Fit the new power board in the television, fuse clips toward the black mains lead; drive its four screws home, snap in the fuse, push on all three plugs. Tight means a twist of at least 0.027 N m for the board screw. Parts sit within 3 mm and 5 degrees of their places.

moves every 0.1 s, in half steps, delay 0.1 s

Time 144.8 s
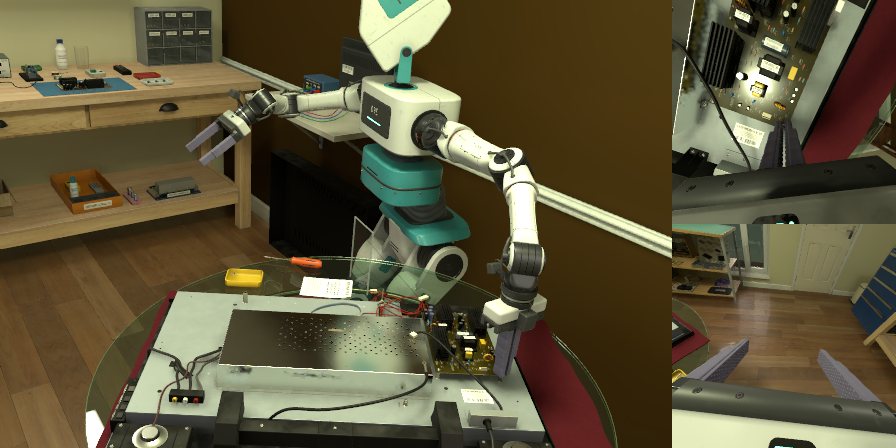C524 R403655702427557462453500588128e467636799 L598699516500600500587500550010e607613589

hold
hold
hold
hold
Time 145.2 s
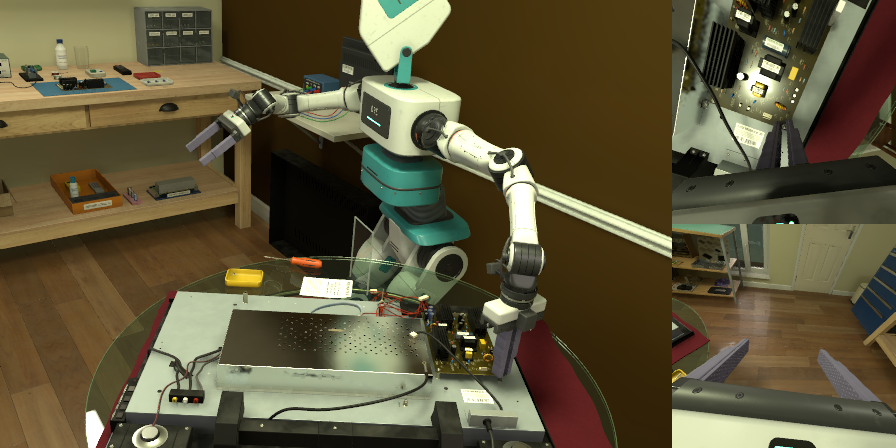C524 R403655702427557462453500588128e467636799 L598699516500600500587500550010e607613589

hold
hold
hold
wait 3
L500480500
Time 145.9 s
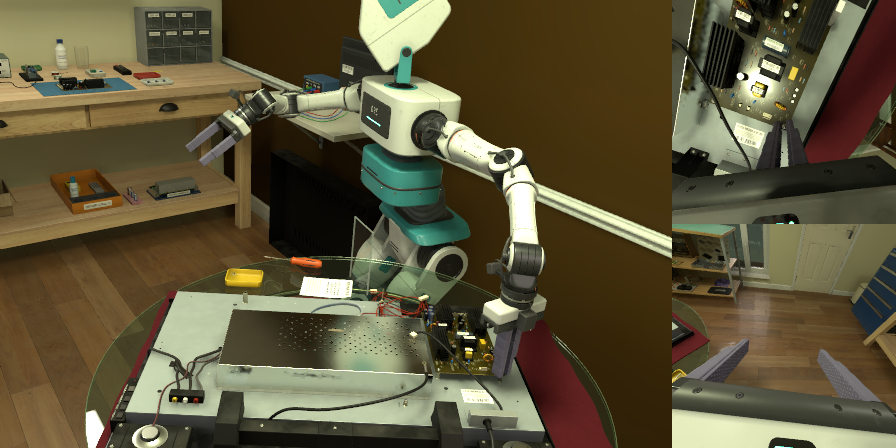C524 R403655702427557462453500588128e467636799 L598699516500600500587500550010e607613589

L500460502
L497446505500498500500
L489446512e521472514
L472464538500494500500e533452523
